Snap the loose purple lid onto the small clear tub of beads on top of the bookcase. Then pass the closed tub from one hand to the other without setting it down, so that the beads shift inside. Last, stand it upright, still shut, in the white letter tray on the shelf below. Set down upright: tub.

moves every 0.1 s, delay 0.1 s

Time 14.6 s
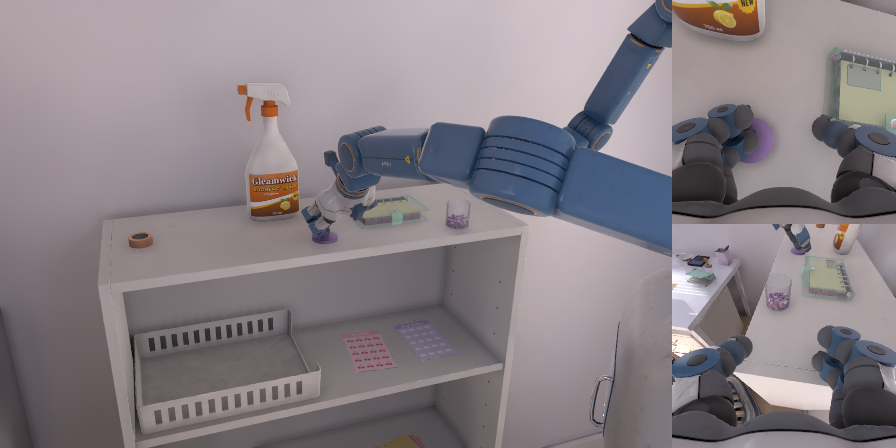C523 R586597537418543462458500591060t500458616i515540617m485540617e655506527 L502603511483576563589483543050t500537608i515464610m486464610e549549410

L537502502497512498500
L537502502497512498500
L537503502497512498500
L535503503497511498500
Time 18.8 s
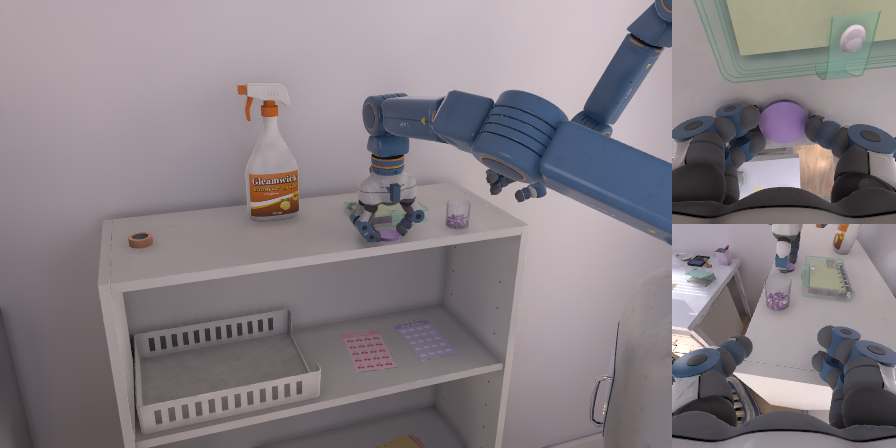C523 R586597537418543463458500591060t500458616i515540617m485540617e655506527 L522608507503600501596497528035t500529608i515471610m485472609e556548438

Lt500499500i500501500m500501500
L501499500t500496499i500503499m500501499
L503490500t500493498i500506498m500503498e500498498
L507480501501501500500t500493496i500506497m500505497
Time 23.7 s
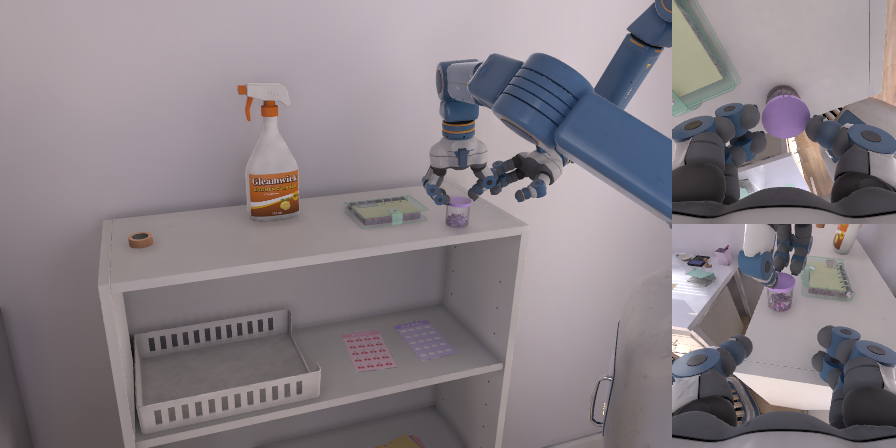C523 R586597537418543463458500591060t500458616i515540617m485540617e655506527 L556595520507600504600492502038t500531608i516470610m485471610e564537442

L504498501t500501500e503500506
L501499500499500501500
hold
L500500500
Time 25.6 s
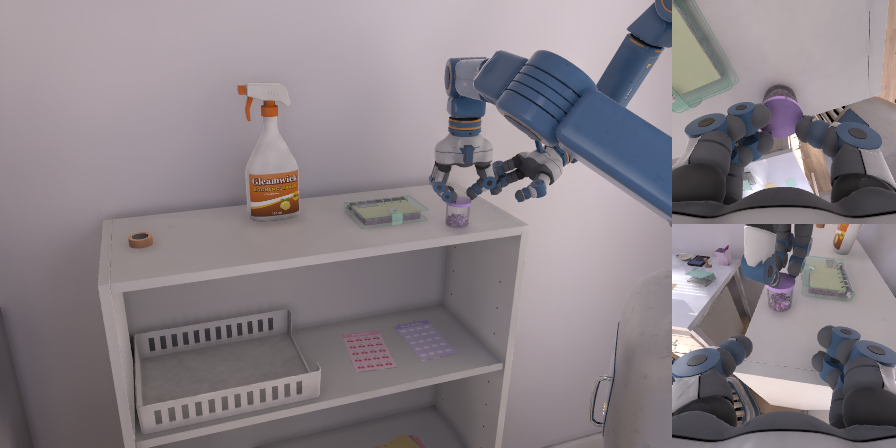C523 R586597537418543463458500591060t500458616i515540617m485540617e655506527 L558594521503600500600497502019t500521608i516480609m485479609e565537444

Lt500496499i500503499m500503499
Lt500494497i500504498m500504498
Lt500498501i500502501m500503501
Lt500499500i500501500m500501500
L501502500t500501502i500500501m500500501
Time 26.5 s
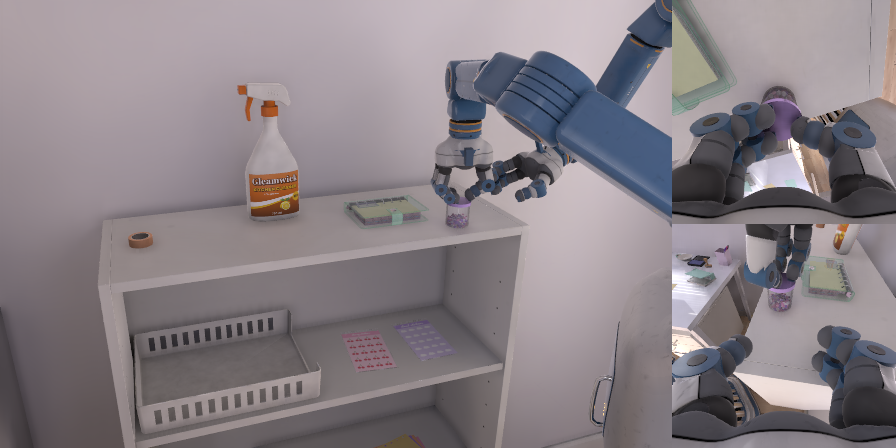C523 R587597537418543463458500591060t500458616i515540617m485540617e655506527 L559596521503600501600497502011t500517606i516484609m485483608e565537444

L499511499m500499501
L499514499t500500501i500501500m500501500
L499515499t500499500
L499515499
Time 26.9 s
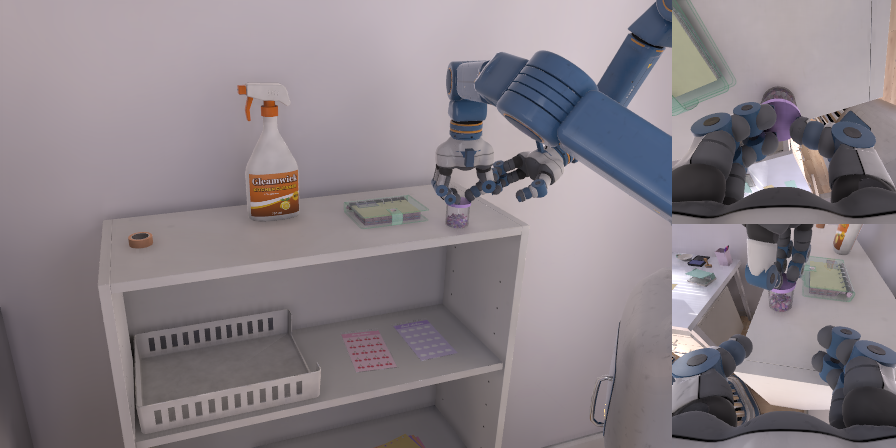C523 R587597537418543463458500591060t500458616i515540617m485540617e655506527 L559596521502600501600498502010t500516606i516484608m485484608e565537444

L498515499t500500501
L499516499
Lt500500501
Li500501500
L499516499
hold
Lt500499501
L499517499m500501501
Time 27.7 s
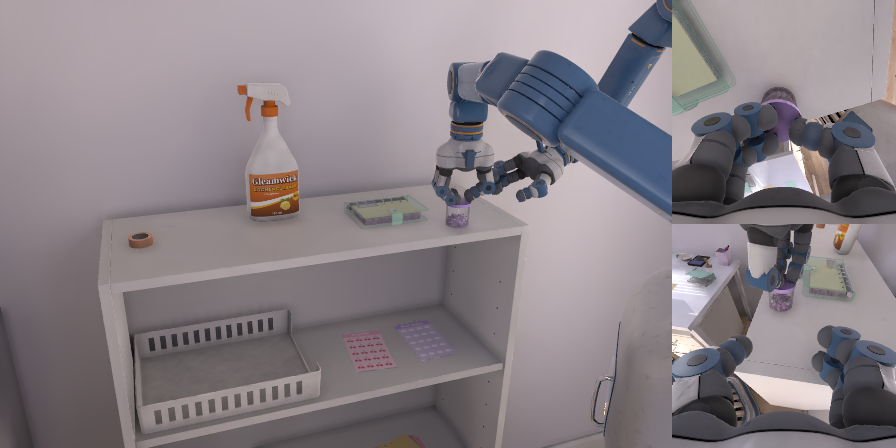C523 R587597537418543463458500591060t500458616i515540617m485540617e655506527 L559596521502600501600498502008t500516605i516485607m485484607e565537444

hold
hold
hold
Lt500502503i499499502m500498502
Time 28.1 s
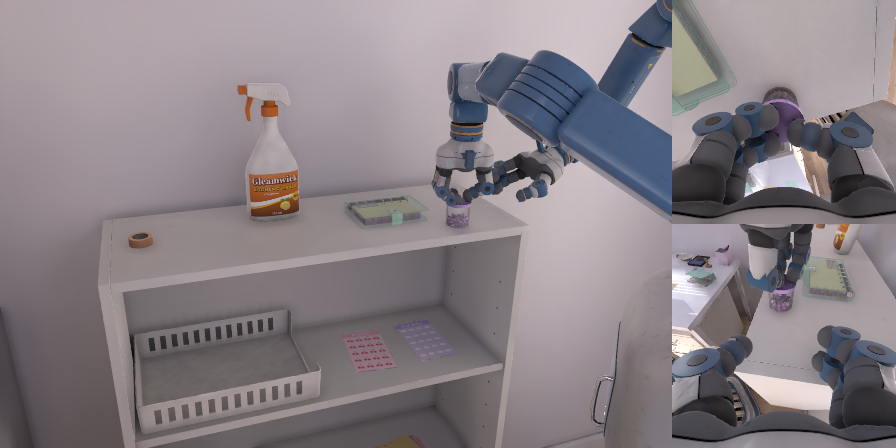C523 R587597537418543463458500591060t500458616i515540617m485540617e655506527 L558597521501600501600499502005t500514604i516486607m485486606e565537444

hold
Li499498502
hold
R499499501499500502500 L500504500t500505504i499496503m500496503
R500497500497500506500 L499484500t500514506i499488505m500487505
R501496498495500509500 L499463497499498497500t500520507i499481506m500480506
R501495495494500512500 L502452492498495496500t500521505i500479505m500477505
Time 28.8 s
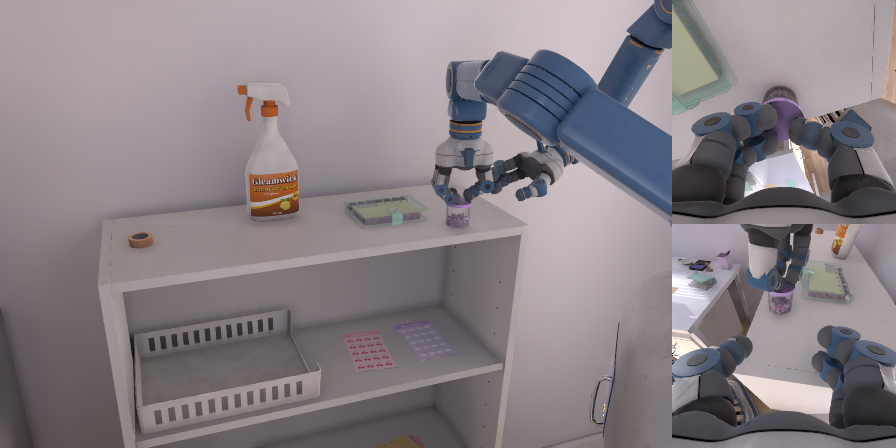C523 R586596537416537461458500591060t500458616i515540617m485540617e654508529 L558592521503600500600497503017t500520608i515481610m485480609e567534444

R493497490495500513500 L504457486497492494500t500519503i500483503e505490497
R478504486496500510500 L504468483495490492500i500487501
R471509485497500506500 L502476480494488491500t500507500
R475508487 L503478479495487491500
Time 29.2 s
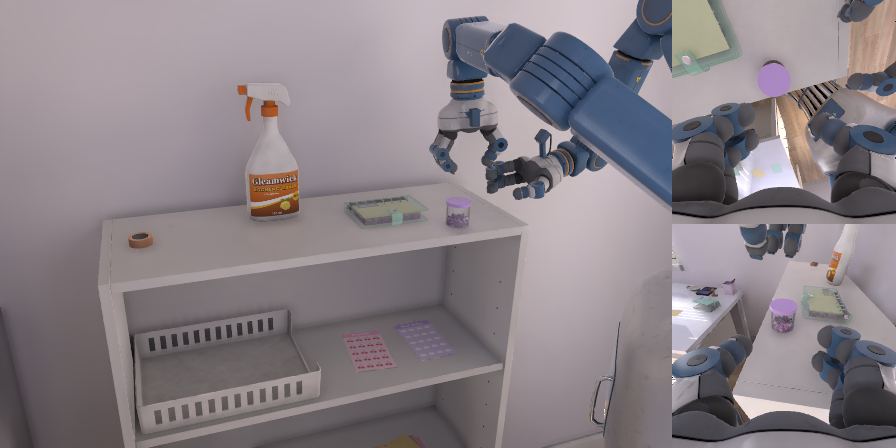C523 R582596533411521459458500591060t500458616i515540617m485541617e648512533 L559576516511599496598490514053t500539612i515464614m485462613e569531443

R486505492499500501500 L505478478495487491500
L506479478494487491500
R500500500 L504482481495489492500
R500500500 L502486486496491493500
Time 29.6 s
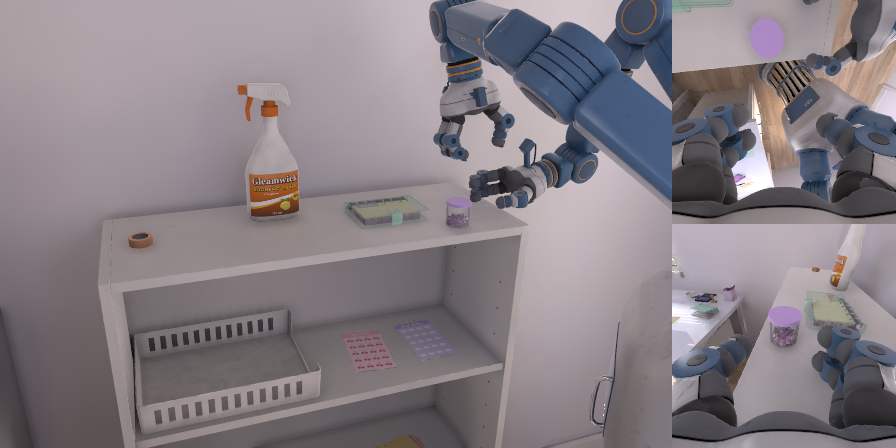C523 R575598530411518459458500591060t500458616i515540617m485541617e642515534 L561565505527596492590477537059t500542612i515460613m485460614e568527437

L501491491497494496500
L501496496
hold
hold
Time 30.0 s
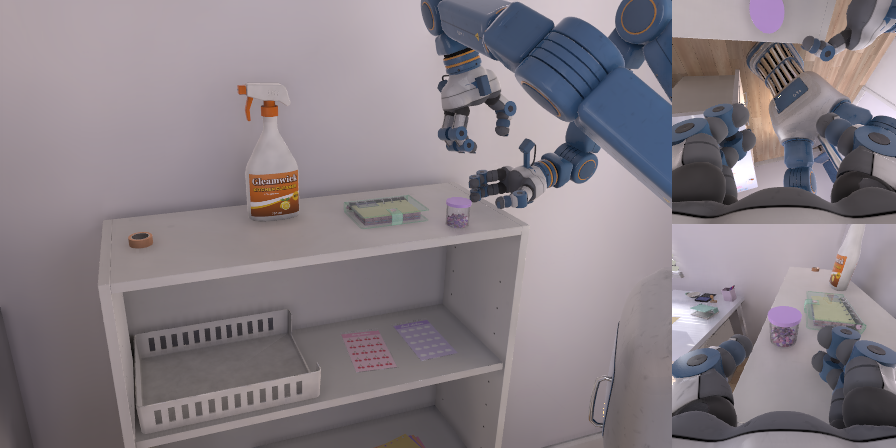C523 R575598530411519459458501591060t500458616i515540617m485541617e642515534 L561562502533594491586474544060t500542612i515459613m485460614e568526436

hold
Lt500502501i500499501m500498501
Lt500509505i500492504m500491504
Lt500520507i500481506m500481506
Lt500525504i500477504m500477504
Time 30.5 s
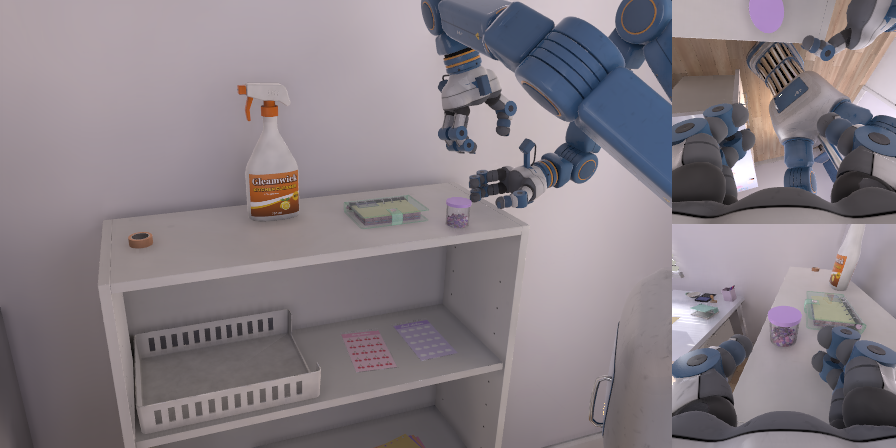C523 R575598530411519459458501591060t500458616i515540617m485541617e642515534 L561562502533594490586475544068t500546615i515455616m485456616e568526436

Lt500521500i500479501m500479501
L501500500
Lt500507497i500492498m500492498
hold
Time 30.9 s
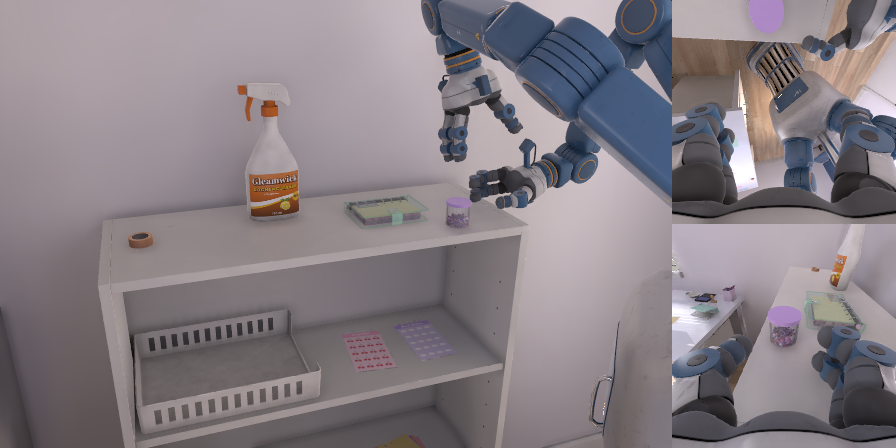C523 R575598530411519459458501591060t500458616i515540617m485541617e642515534 L561562502533594490586475544113t500569617i515433619m485433619e568526436

Lt500502499
R494502497 Lt500496500i500505499m500505499
R484506492501500500500e484505497 Lt500489500i500511500m500511500
R476508487 Lt500488500i500512500m500511500
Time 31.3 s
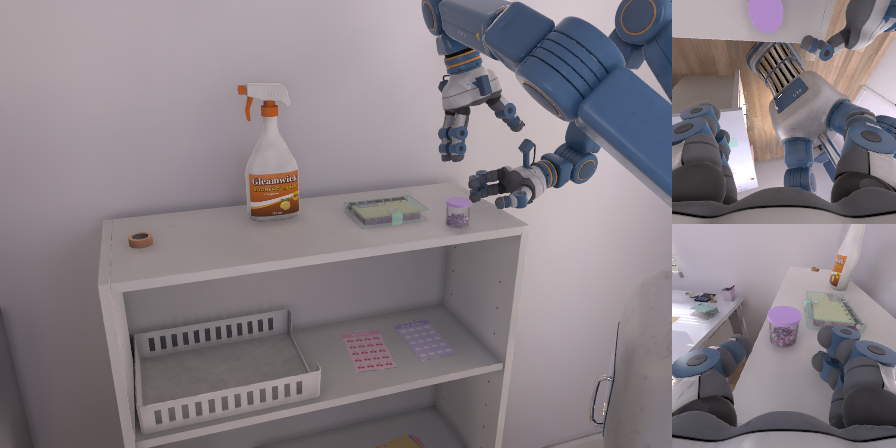C523 R573599529411519459458500591060t500458616i515540617m485541617e638516534 L561562502533594491586475544114t500570616i515433618m485433618e568526436

R473509486 Lt500489500i500511500m500511500
R477507488 Lt500489499i500511499m500511499
R483504492 Lt500489500i500511500m500511500
R490502495 Lt500489500i500511500m500511500
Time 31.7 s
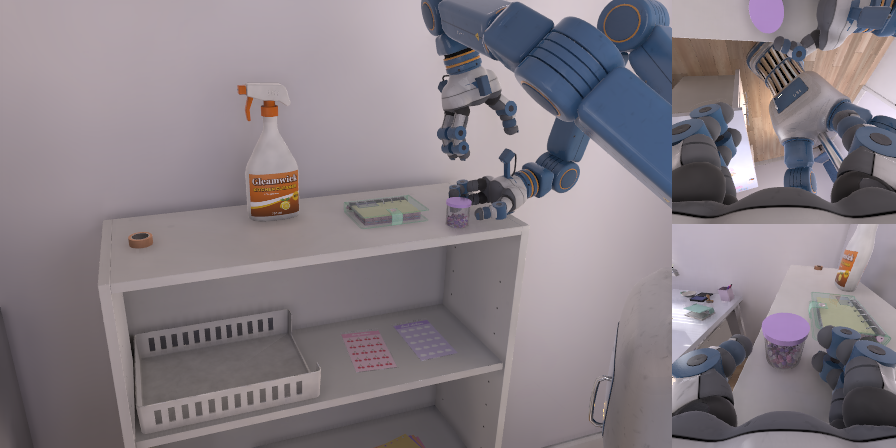C523 R563602524411519459458500591060t500458616i515540617m485541617e632519533 L561562502533594491586475544090t500558616i515445618m485445618e568526436

Lt500488500i500511500m500511500
Lt500499500i500501500m500501500
Lt500496500i500504500m500504500
Lt500497500i500504500m500504500
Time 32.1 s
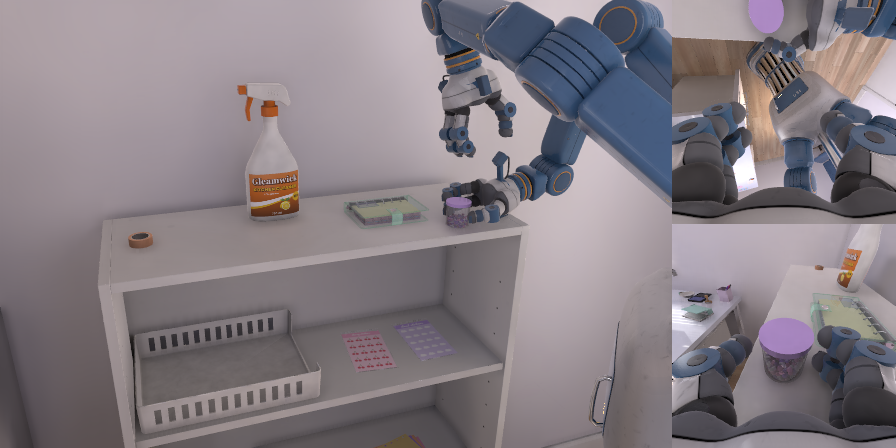C523 R560603523411519459458500591060t500458616i515540617m485541617e630519532 L561562502533594491586475544069t500547616i515455617m485455618e568526436

Lt500497500i500502500m500502500
Lt500494499i500505499m500505499
L500499499t500500499i500501500m500501500
Lt500496499i500504499m500504499
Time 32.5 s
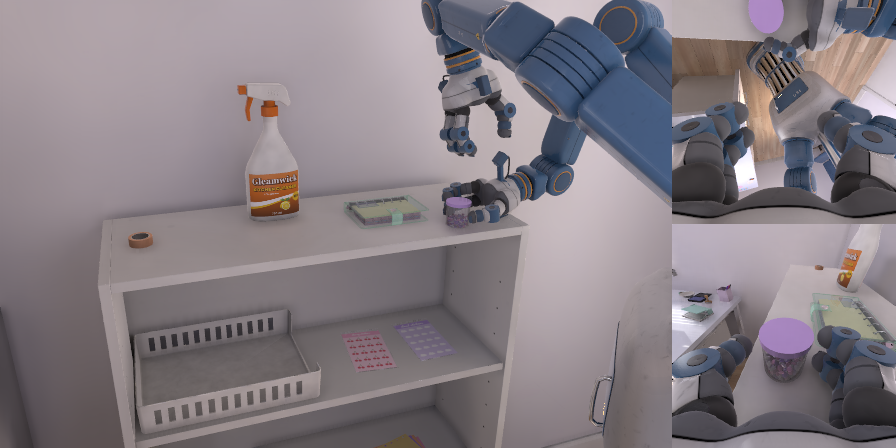C523 R560603523411519459458500591060t500458616i515540617m485541617e630519532 L561562502533594490586475544062t500543616i515459617m485458617e568526436

Lt500499500i500501500m500501500
L500500500
hold
Rt500503500i500497500m500497500
R499500499t500505500i500495500m500495500
Rt500505500
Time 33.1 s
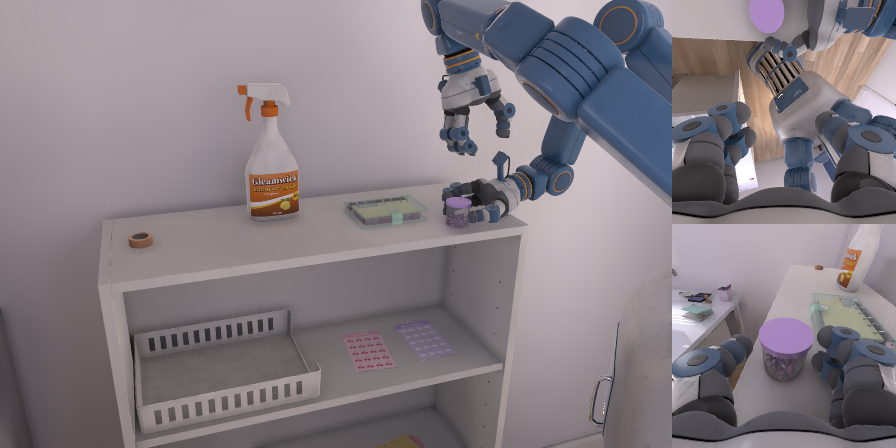C523 R560603523411519459458500591057t500460616i515539617m485539617e630519532 L561562502533594491586475544059t500542616i515460617m485460617e568526436

Rt500506500i500495500m500495500
Rt500506500i500495500m500495500
Rt500506500i500495500m500495500
Rt500506500i500496500m500495500
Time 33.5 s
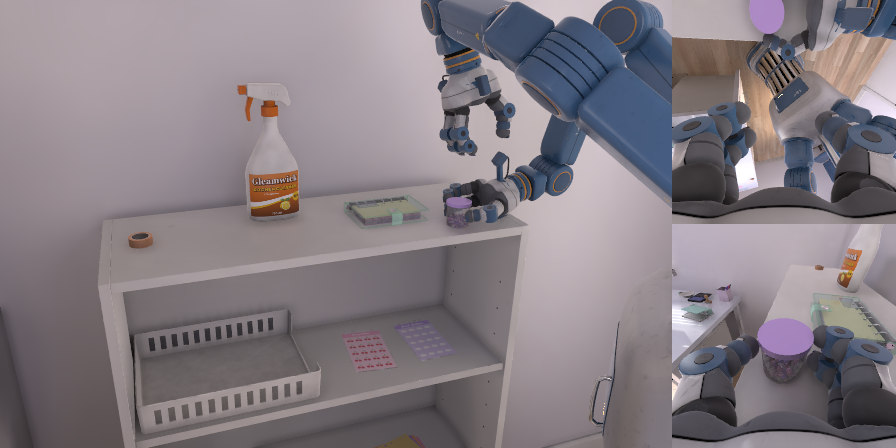C523 R560603522411519459458500591046t500465616i515534617m485534617e630519532 L561562502533594490586475544059t500542616i515460617m485460617e568526436

Rt500506500i500495500m500495500
Rt500500499i500501500m500495500
Rt500503499i500499500m500499500
Rt500505498i500496499m500497499
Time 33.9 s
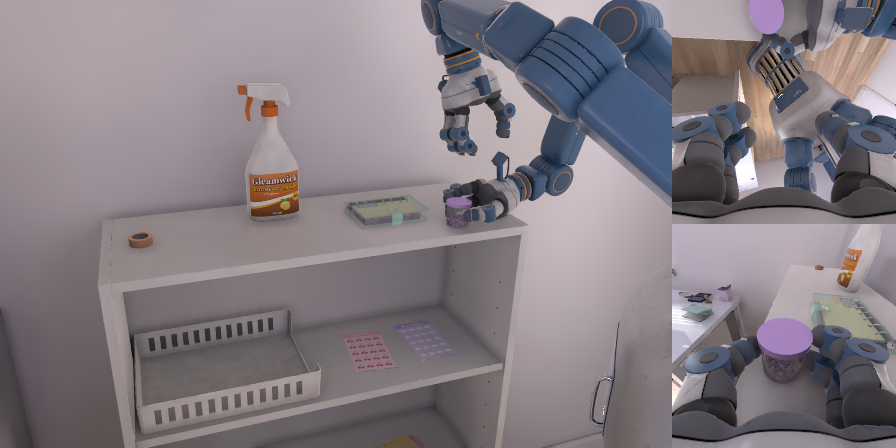C523 R560603522411519459458500591042t500467617i515533618m485531618e630519532 L561562502533594491586475544059t500542616i515460617m485460617e568526436

Rt500509497i500494498m500496498
R501497500i500493498m500495498
R504485501m500494498
R508474500498500498500
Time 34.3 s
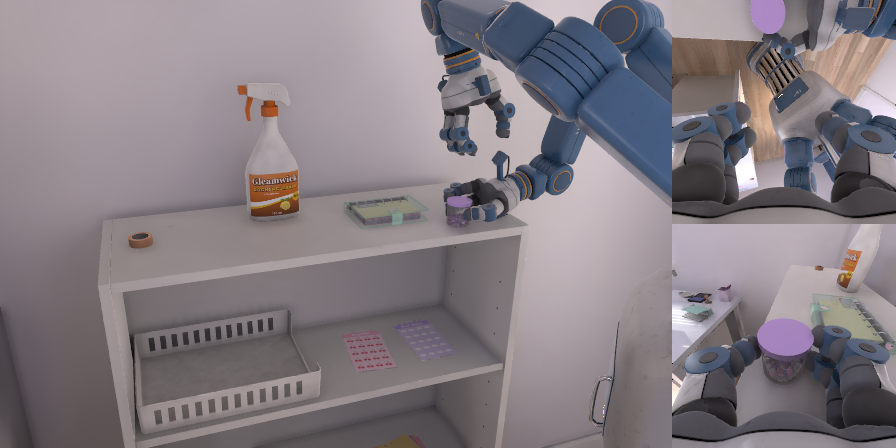C523 R560602523411519459458500591040t500469616i515533617m485531617e630519532 L561562502533594490586474544059t500542616i515460617m485460617e568526436

R510474494493500494500
R511482487488500491500
R509490485486500490500
R508496484486499489500
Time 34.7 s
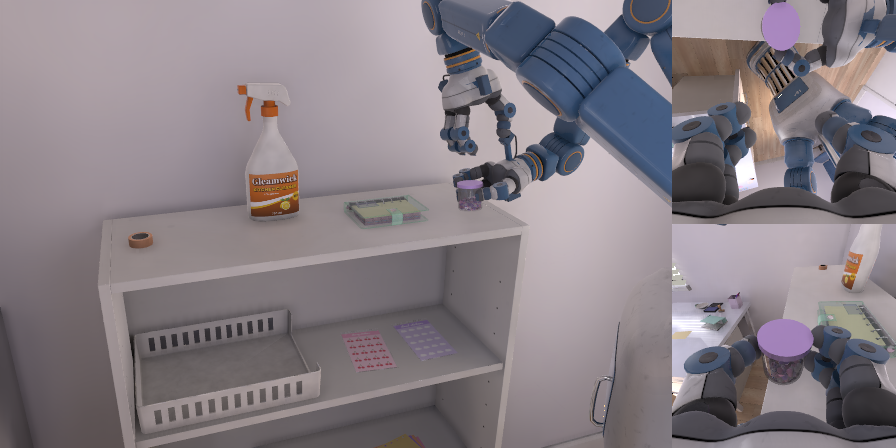C523 R565592519413522457459516590040t500469616i515533617m485531617e640511528 L561562502533594491586475544059t500542616i515460617m485460617e568526436

R508497483486499489500
R509497483486500489500
R509497484486499489500
R509497484486499489500
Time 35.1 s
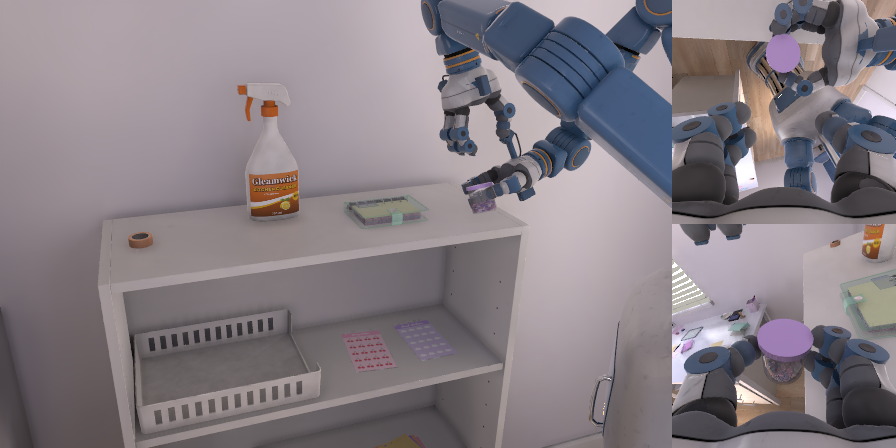C523 R569591511418527449464545582040t500469616i515533617m485531617e645507525 L561562502533594491586475544059t500542616i515460617m485460617e568526436

R508497484486500489500
R508497483486500489500
R508497483486499489500
R508497484486499489500
